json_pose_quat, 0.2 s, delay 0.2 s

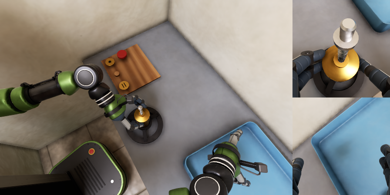R 654 -431 973, 57 -36 -74, -69 -69 -21, 126, tips 0 -75 146, 12 74 147, -12 74 147. L 516 -108 942, 49 -45 -75, -68 -73 -2, 52, tips 0 35 145, 12 -34 146, -12 -35 146. Base. Camera 428 -285 1522, 24 34 -91, 75 -66 -5
{"right": {"position": [0.654, -0.431, 0.973], "rotation": [0.045, 0.846, -0.391, 0.360], "gripper": 0.126, "thumb": [0.000, -0.075, 0.146], "index": [0.012, 0.074, 0.147], "middle": [-0.012, 0.074, 0.147]}, "left": {"position": [0.516, -0.108, 0.942], "rotation": [0.124, 0.868, -0.346, 0.334], "gripper": 0.052, "thumb": [0.000, 0.035, 0.145], "index": [0.012, -0.034, 0.146], "middle": [-0.012, -0.035, 0.146]}, "base": [0.000, 0.000, 0.000]}

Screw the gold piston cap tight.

{"right": {"position": [0.656, -0.432, 0.972]}, "left": {"position": [0.518, -0.107, 0.942], "rotation": [0.243, 0.689, -0.628, 0.267], "gripper": 0.037, "thumb": [0.000, 0.019, 0.142], "index": [0.012, -0.023, 0.144], "middle": [-0.012, -0.023, 0.144]}}
